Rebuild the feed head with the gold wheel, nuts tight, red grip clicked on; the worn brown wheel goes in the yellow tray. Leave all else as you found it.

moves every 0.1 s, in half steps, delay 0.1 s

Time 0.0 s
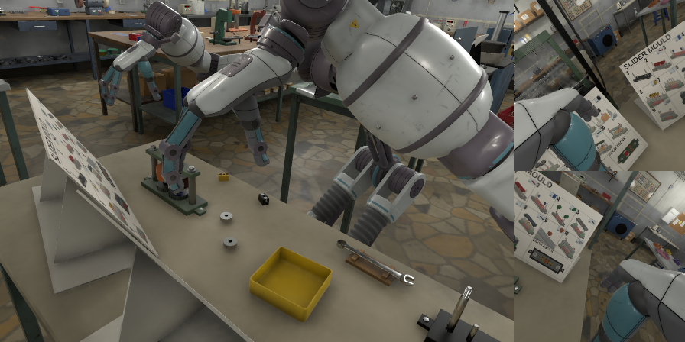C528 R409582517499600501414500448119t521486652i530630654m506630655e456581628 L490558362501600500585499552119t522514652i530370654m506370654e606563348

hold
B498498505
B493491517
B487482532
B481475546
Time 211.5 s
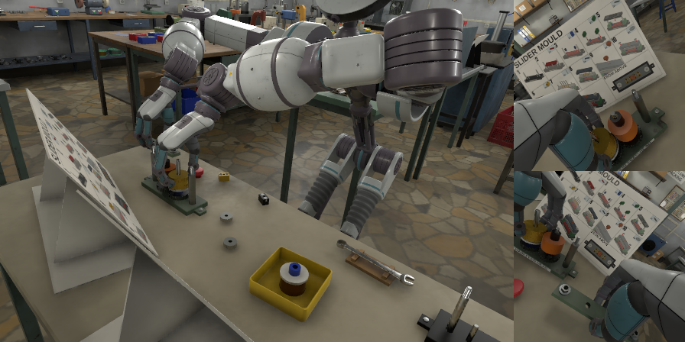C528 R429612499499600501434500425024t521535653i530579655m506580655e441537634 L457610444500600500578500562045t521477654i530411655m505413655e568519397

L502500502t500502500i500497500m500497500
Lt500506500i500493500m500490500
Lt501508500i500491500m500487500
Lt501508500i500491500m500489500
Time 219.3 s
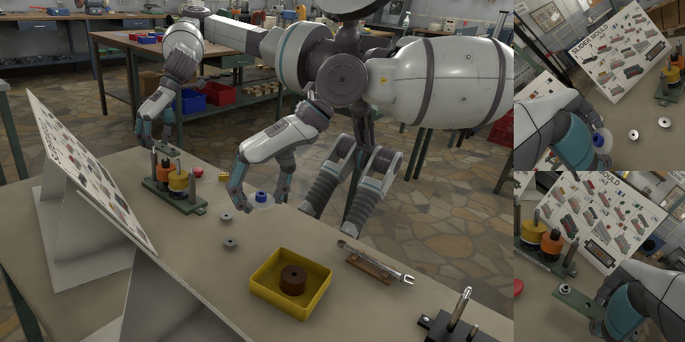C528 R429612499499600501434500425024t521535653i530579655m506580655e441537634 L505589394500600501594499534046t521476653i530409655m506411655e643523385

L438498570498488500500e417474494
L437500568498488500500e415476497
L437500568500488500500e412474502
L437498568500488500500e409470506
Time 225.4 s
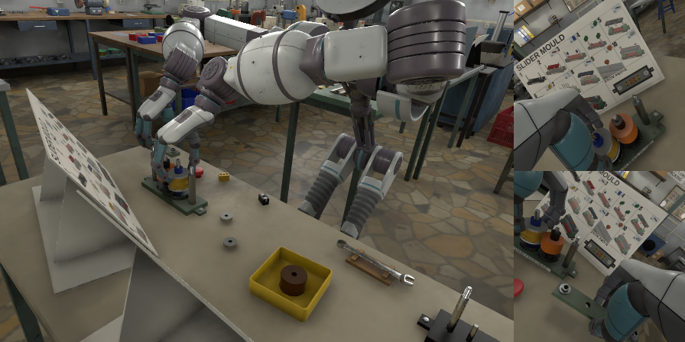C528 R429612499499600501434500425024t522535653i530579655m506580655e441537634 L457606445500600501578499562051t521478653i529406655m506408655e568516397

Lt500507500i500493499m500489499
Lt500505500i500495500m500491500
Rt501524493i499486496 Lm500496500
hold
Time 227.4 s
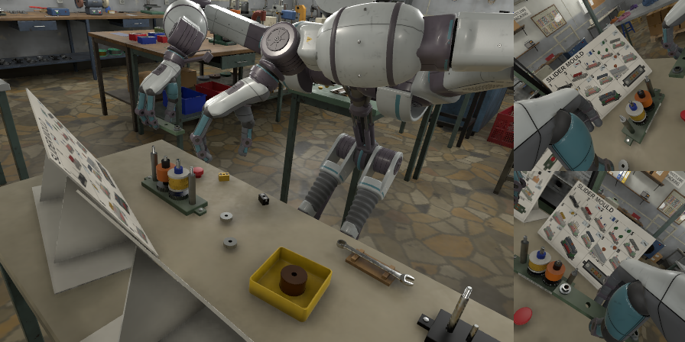C528 R437588489499600500434499425024t522535653i529580655m506580655e439519623 L492582426500600499595500530064t521484653i529400655m506399655e622513386

R538480405 L580488453502524500500
R536492404500500502500e487424380 L563490463502520498500
R534496404 L542492476502512498500
R534496404 L520496489502506500500
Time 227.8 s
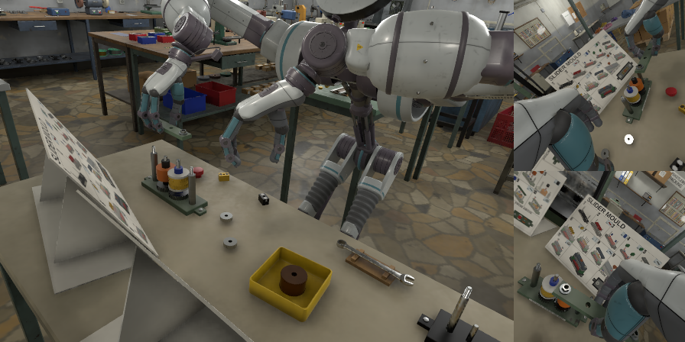C528 R444586471498600501434500425024t522535653i529580655m506580655e437504604 L506580418500600500599500517064t521484653i529400655m506399655e639518386

R534496406 L507498496
R530506417
R523526437
R512534464
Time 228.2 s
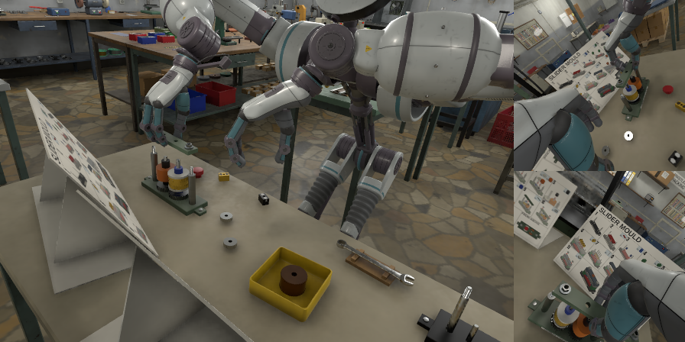C528 R451588452499600501434500425024t522535653i529580655m506580655e437494579 L507579417500600501599500515064t521484653i529400655m506399655e643519386

R503528487
R500516500
hold
hold
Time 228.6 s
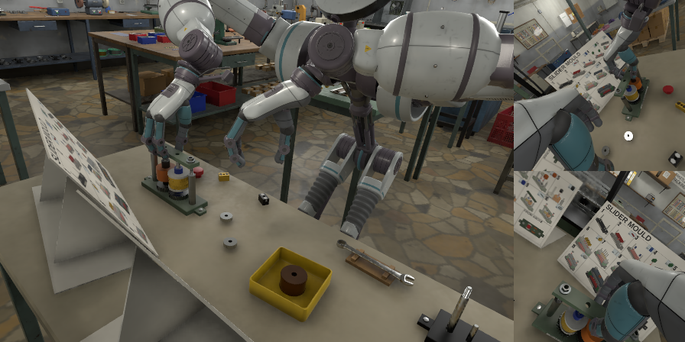C528 R452594449498600501434500425024t522535653i529580655m506580655e436495571 L507579417500600501599500515064t521484653i529400655m506399655e643519386

hold
hold
hold
R500500502500496500500
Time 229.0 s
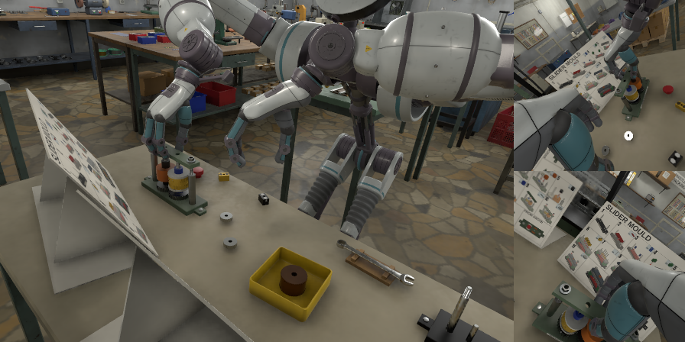C528 R452593448498600500434499425024t522535653i529580655m506580655e436495572 L507579417500600501599500515064t521484653i529400655m506399655e643519386

R500504502
R500506502500496500500
R500506500
R500504500
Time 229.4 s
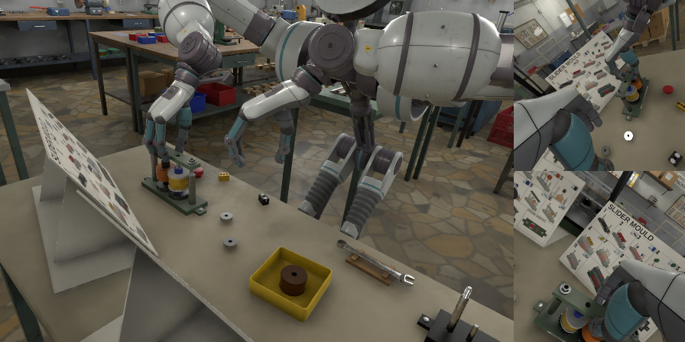C528 R452595449499600500436499423024t522535653i529580655m506580655e436496572 L507579417500600501599500515064t521484653i529400655m506399655e643519386

R500504500
hold
hold
hold
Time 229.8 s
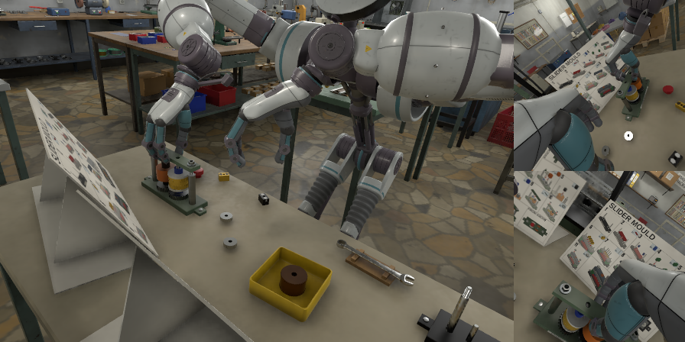C528 R452596449499600500436499423024t522535653i529580655m506580655e436497572 L507579417500600501599500515064t521484653i529400655m506399655e643519386

hold
R500502500
R500506500e494512499
R500510500e494514499
R500510502e497508497
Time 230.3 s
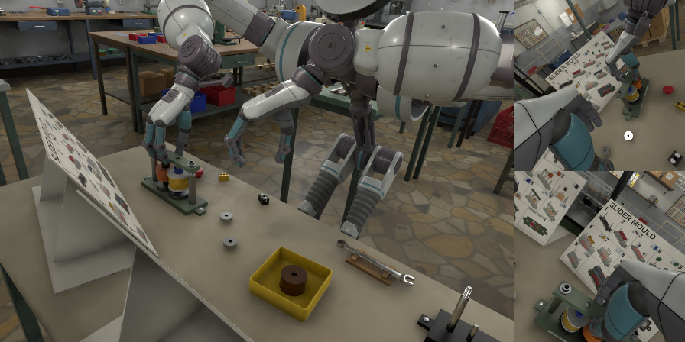C528 R452597449499600500436499423024t522535653i529580655m506580655e435498571 L507579417500600501599500515064t521484653i529400655m506399655e643519386

R500510502t501523493i500485495e498504498
R500508500e497504497
Re499504496
hold
